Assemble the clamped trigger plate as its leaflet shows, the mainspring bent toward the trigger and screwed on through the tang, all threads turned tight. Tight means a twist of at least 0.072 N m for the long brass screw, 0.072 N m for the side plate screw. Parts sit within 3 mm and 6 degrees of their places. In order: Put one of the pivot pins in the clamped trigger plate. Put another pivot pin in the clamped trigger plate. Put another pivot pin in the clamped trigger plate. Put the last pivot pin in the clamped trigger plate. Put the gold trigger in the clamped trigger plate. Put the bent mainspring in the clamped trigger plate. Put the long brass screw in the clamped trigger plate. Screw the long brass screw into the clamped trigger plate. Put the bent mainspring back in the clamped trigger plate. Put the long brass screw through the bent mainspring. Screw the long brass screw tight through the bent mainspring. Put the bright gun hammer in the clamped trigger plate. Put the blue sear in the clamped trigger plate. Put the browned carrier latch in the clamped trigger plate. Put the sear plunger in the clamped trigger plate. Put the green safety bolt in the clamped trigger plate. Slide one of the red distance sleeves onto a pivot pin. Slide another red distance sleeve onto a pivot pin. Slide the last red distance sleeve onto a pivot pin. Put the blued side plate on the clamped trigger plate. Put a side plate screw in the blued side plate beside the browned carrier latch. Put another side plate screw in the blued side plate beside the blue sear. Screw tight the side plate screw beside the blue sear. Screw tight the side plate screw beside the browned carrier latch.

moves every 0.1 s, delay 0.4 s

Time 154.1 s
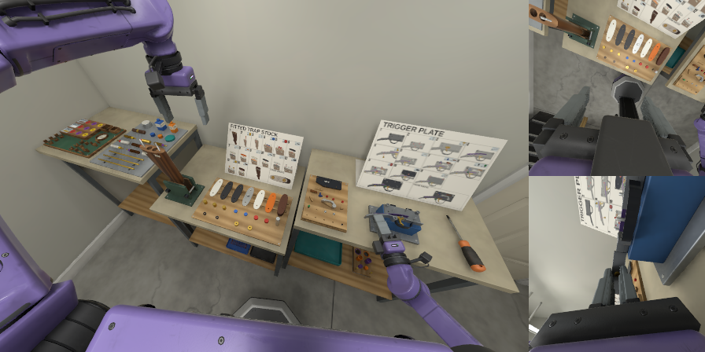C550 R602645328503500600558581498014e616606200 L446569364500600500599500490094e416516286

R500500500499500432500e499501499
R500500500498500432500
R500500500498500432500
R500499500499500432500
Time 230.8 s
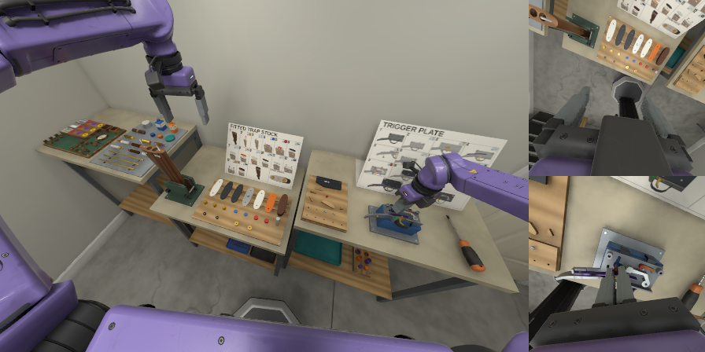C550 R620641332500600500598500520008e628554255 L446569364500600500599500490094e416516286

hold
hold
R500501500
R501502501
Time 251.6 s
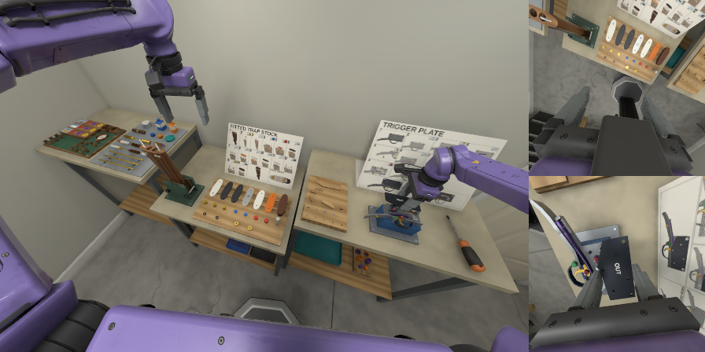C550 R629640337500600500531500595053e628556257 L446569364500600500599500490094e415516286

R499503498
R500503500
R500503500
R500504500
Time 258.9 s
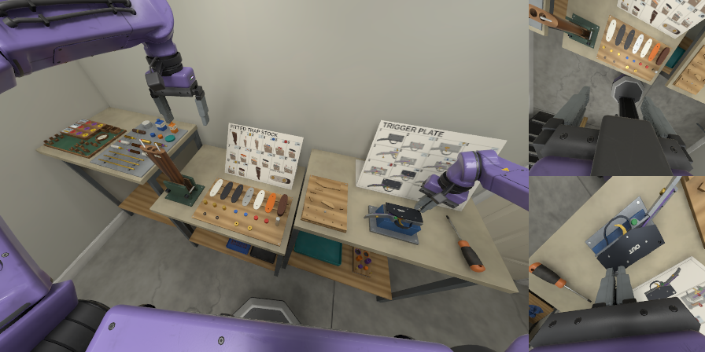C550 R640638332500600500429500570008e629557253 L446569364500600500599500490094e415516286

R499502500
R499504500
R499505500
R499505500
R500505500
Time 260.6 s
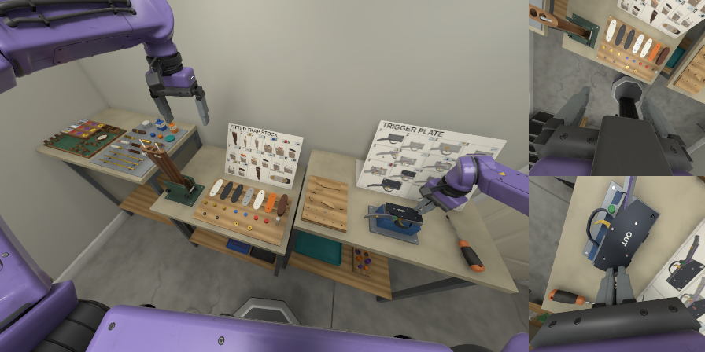C550 R641641332500600500497500600008e630558253 L446569364500600500599500490094e415516286

R500501500500572500500
R499501499500572500500
R499501499500572500500
R499501499500572500500
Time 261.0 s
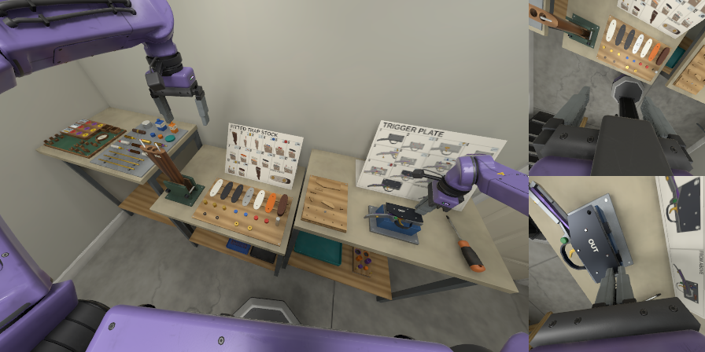C550 R641641332500600500575500567008e630558253 L446569364500600500599500490094e416516286

R499501499500572500500
R499501499500572500500
R499501499500572500500
R499501499500573501500
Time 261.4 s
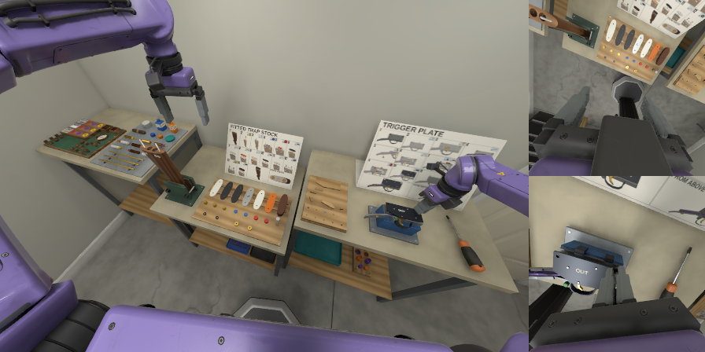C550 R641641332500600500599500486008e630559253 L446569364500600500599500490094e415516286

R498501499500573501500
R498501499500572501500
R498501499500572500500
R498501499500572500500
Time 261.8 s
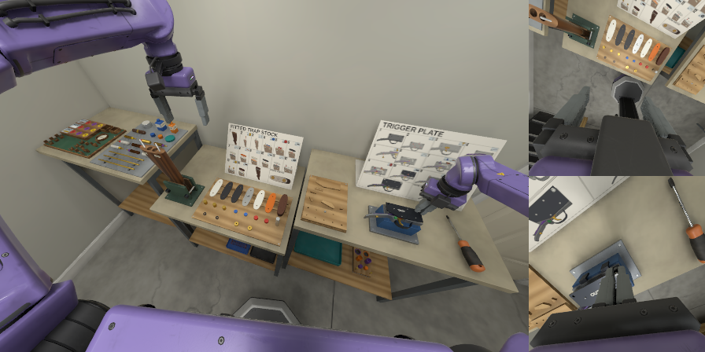C550 R641641332500600500553500415008e630559253 L446569364500600500599500490094e415516286

R498501499500572500500
R498502500500572501500
R498502500500572501500
R498502500500572501500
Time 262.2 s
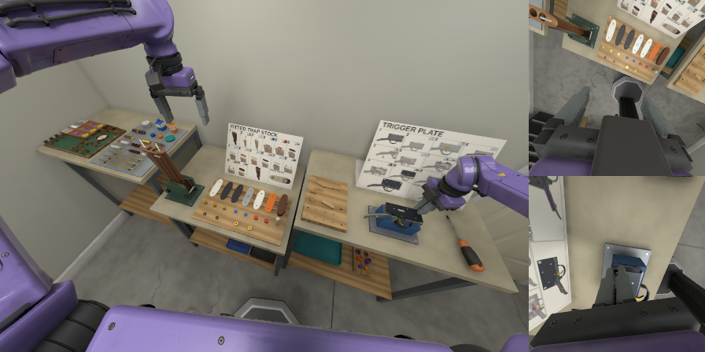C550 R641641332501600500480500402008e630560253 L446569364500600500599500490094e415516286

R498502500500572501500
R498502500500568501500
R498502500500548501500
R499502500500525500500
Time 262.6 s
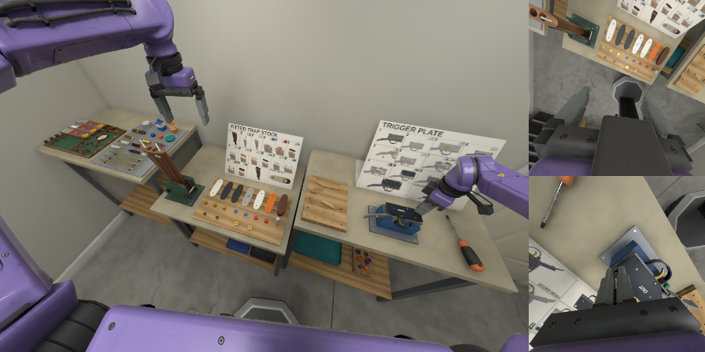C550 R641641332501600500408500462008e630561253 L446569364500600500599500490094e415516286

hold
hold
hold
R499501501500500501510
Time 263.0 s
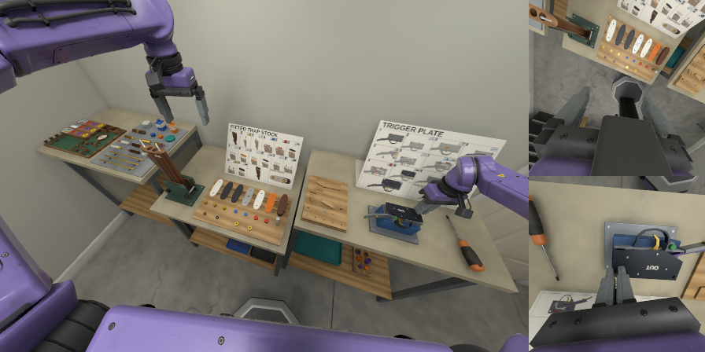C550 R641641332500600500401500514008e630561252 L446569364500600500599500490094e415516286

R499501501500500501506
hold
R500500500
R500499499
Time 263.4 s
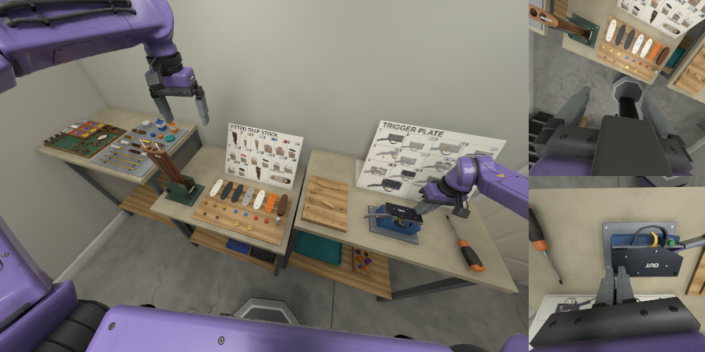C550 R641642332500600500401500515018e631561252 L446569364500600500599500490094e416516286

R500494499
R499488500500497500500
R492483501500484500500
R483481502500468500500
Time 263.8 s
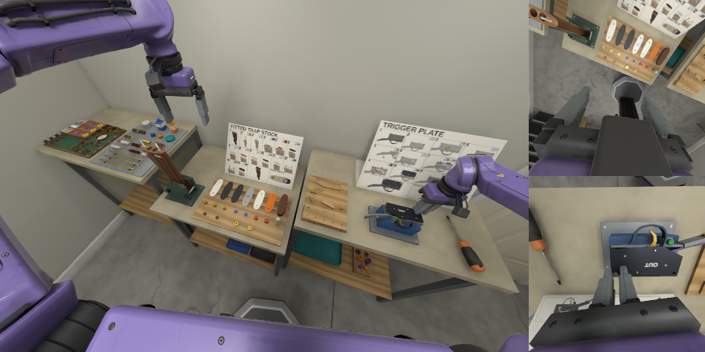C550 R641642332500600500401500515014e631561252 L446569364500600500599500490094e416516286

R476485502500454500500
R472490503500447500503
R471495503500444500500
R471498504500443500500
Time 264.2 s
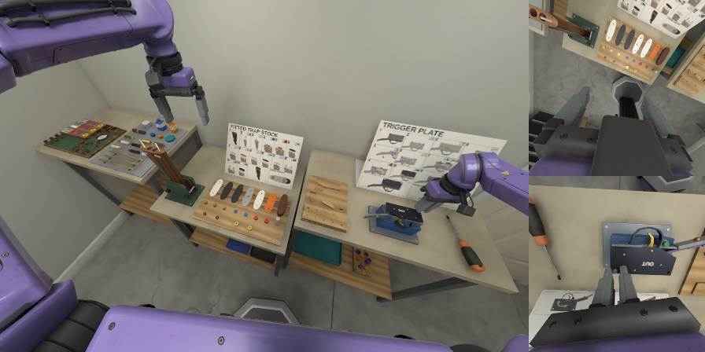C550 R637636332500600500400500492014e630560251 L446569364500600500599500490094e415516286

R471500504500443500500
R471501503500444500500
R470502503500444500500
R470502503500443500500
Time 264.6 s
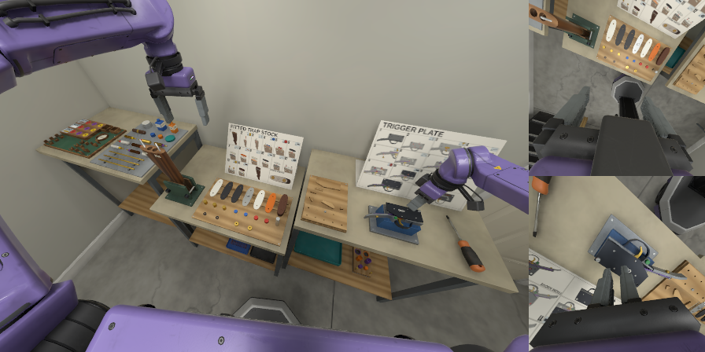C550 R627634333500600500427500431017e630558252 L446569364500600500599500490094e416516286

R471502503500443500500
R471503503500443501500
R471504503500443501500
R471505503500444501500
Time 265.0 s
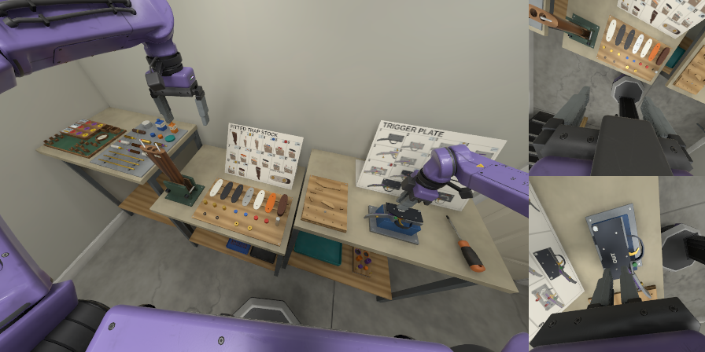C550 R617635334501600500488500401017e629556255 L446569364500600500599500490094e416516286

R471505504500444500500
R471505504500444500500
R470505503500443500500
R471506503500443501500
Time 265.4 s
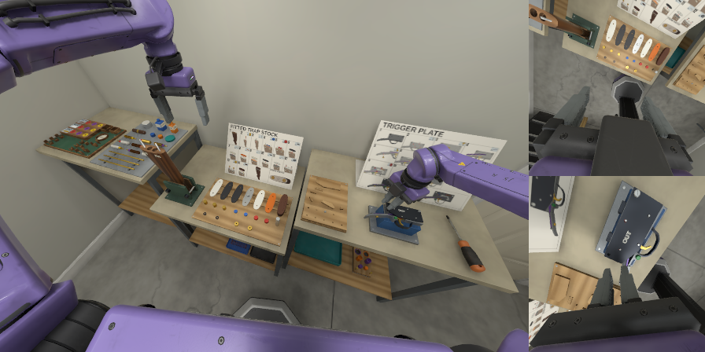C550 R607636336500600500553500415017e627554258 L446569364500600500599500490094e416516286

R471506503500443501500
R471507503500443501500
R471508503501443500500
R471508503501443500500
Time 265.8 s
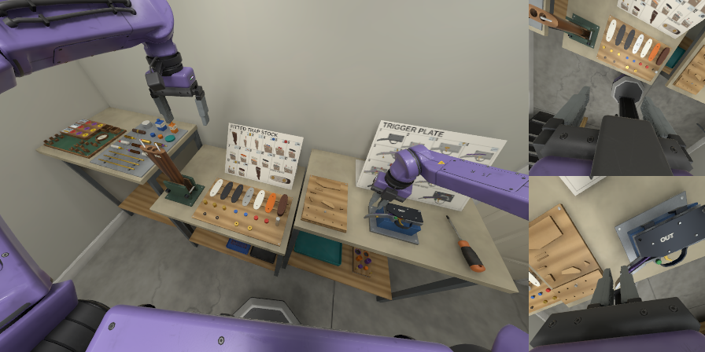C550 R598638337500600499592499461017e624552264 L446569364500600500599500490094e416516286

R471508503500444500500
R471508503500444501500
R471509504500444501500
R471510503500443501500
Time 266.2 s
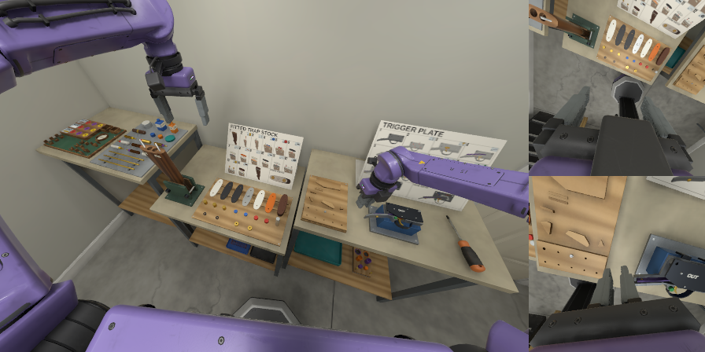C550 R588641338500600500596500528017e621551269 L446569364500600500599500490094e416516286

R471511503500443500500
R471512503500443500500
R471514503500443500500
R471516504500445501500
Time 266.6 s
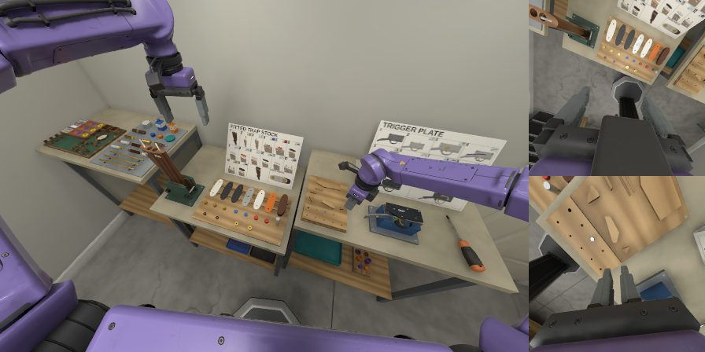C550 R578644339500600500556500583017e616551275 L446569364500600500599500490094e416516286

R475519503500451501500
R480520503500460501500
R488515501500475500500
hold
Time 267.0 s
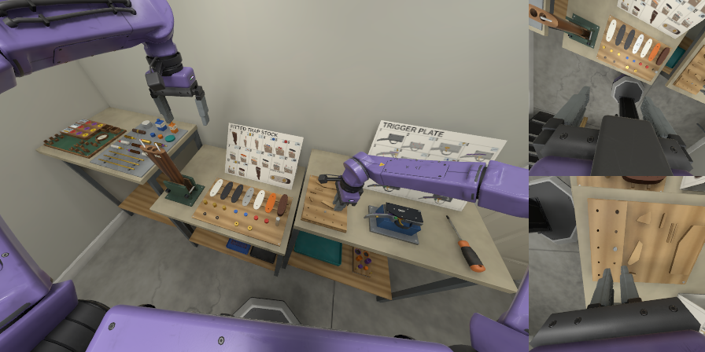C550 R567649340500600500491500600017e611552282 L446569364500600500599500490094e416516286

R498502500501496500500
hold
hold
R501506500
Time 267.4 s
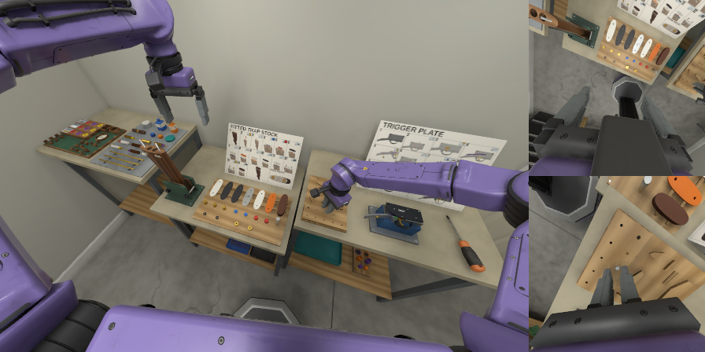C550 R562654341500600500456501590017e607554287 L446569364500600500599500490094e416516286

R501511500
R501515500
R500513500500501500500
R500509500
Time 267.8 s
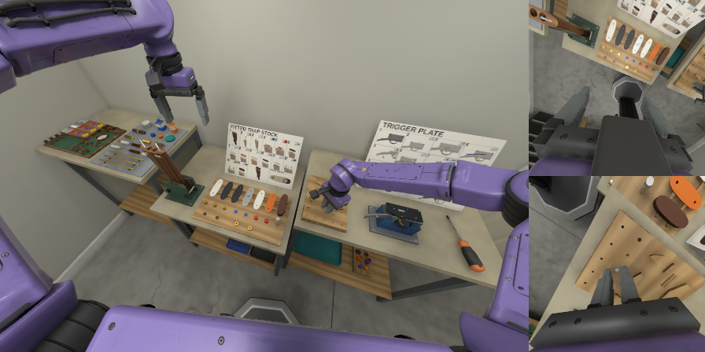C550 R562655341500600500455500589017e607555287 L446569364500600500599500490094e416516286

hold
hold
R500499500500500500483
hold
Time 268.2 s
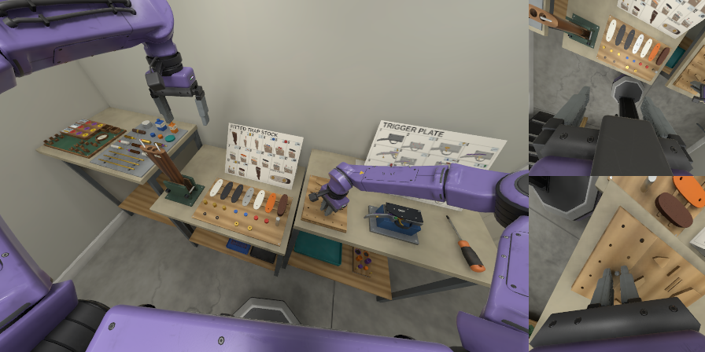C550 R562659341500600500455500590017e606557288 L446569364500600500599500490094e416516286

hold
hold
hold
hold
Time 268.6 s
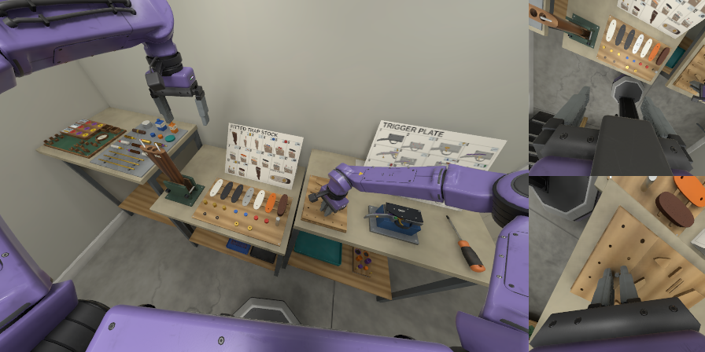C550 R562660341500600500456500590008e606557288 L446569364500600500599500490094e416516286

R500495500
R502489500500499500500
R510481500500496500500
R522475499500493500500
R539472499500488500500
R554471498500484500500
R563472498499480500500
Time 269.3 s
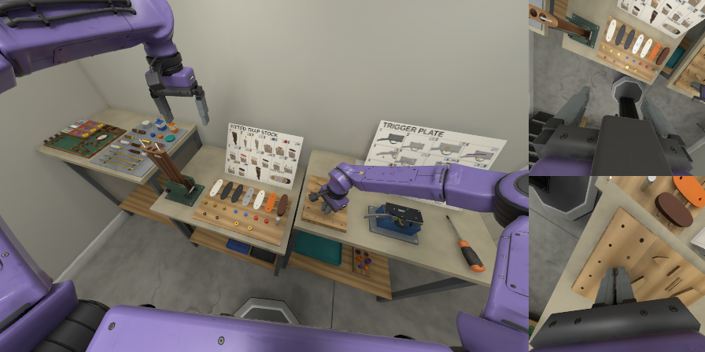C550 R563656341500600500454500589008e607555287 L446569364500600500599500490094e416516286

R568474498499478500500
R570477498499478500500
R569480498500478499500
R564485498500479499500
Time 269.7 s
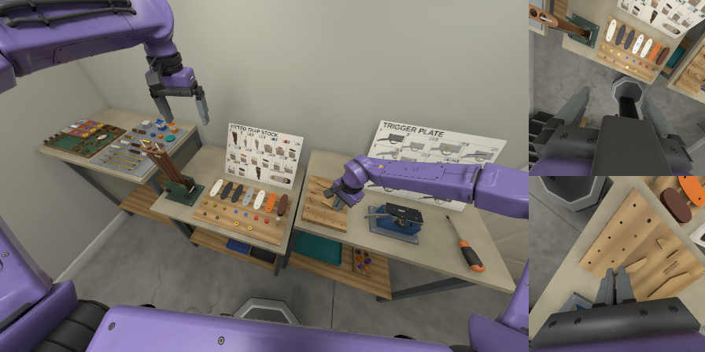C550 R579646341500600501439499579008e616551276 L446569364500600500599500490094e416516286

R558489498500481499500
R547496499499485499500
R535502499500489499500
R520504500
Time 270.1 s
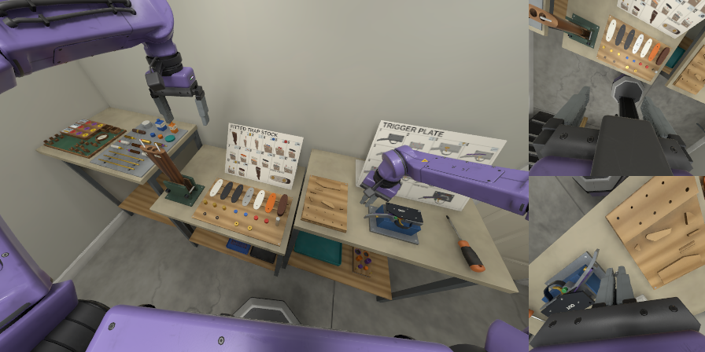C550 R600640340499600500423499563008e623551265 L446569364500600500599500490094e416516286

hold
hold
hold
R500501499
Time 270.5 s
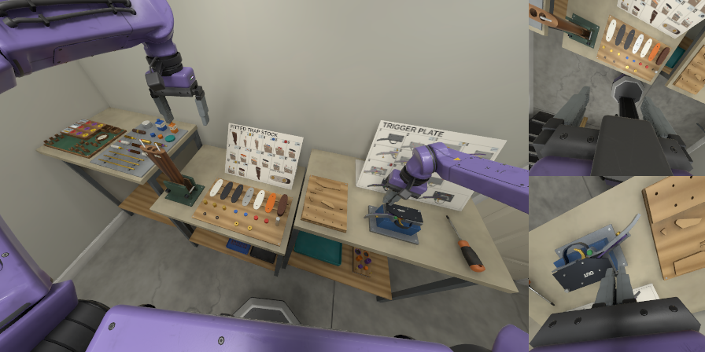C550 R616639340500600500412500548008e625553262 L446569364500600500599500490094e415516286

R500503499
R500505499
R499505500
R499505500
R500505500
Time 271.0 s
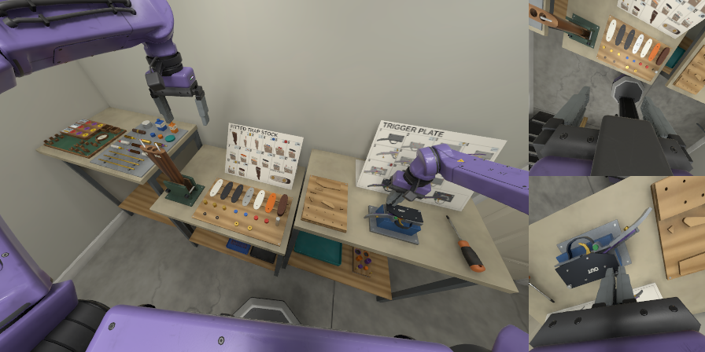C550 R617639340500600500412500548008e625553262 L446569364500600500599500490094e416516286

hold
hold
hold
R500500500500524500500
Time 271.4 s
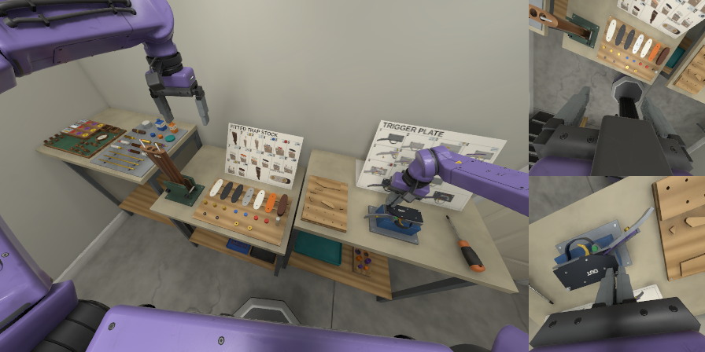C550 R617641340500600500412500548008e625554262 L446569364500600500599500490094e416516286

R500501500500548500500
R500501500500566500500
R500501500500571500500
R500501500500572500500
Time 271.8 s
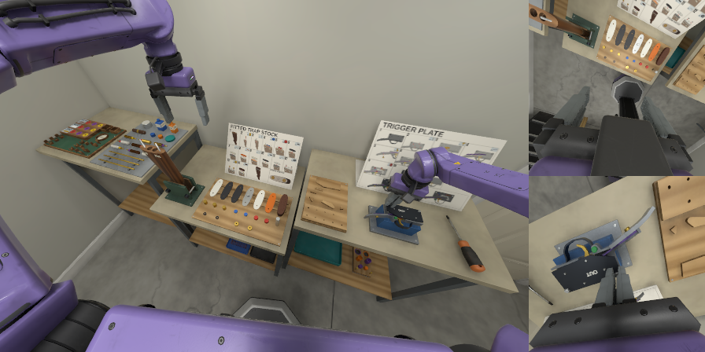C550 R617641340500600500413500549008e625554262 L446569364500600500599500490094e416516286

R500501500500572500500
R500501500500572500500
R500501500500572500500
R500501500500572500500
